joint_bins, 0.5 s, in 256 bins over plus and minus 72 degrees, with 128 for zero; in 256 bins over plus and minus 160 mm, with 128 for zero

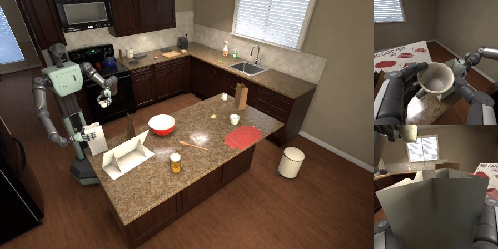R joints 59 30 -54 29 -71 61 93, 690 -183 1139, 26 97 -1, 97 -26 0, 94, tips 0 -57 145, 23 55 147, 0 55 147, -23 55 147. L joints 42 17 -12 108 -75 -32 159, 652 18 1327, 60 -71 -37, -77 -64 0, 55, tips 0 37 145, 23 -23 145, 0 -36 147, -23 -29 146. Torso joints 924. Base. Camera 2263 -851 2303, -50 64 -59, 79 61 0

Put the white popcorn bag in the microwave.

128 128 129 128 127 127 127 190 128 128 128 128 128 128 128 128 128 128 128 128 128 128 128 128 128 128 128 82 128 128 128 128 128 128 128 128 128 128 128 128 128 128 128 128
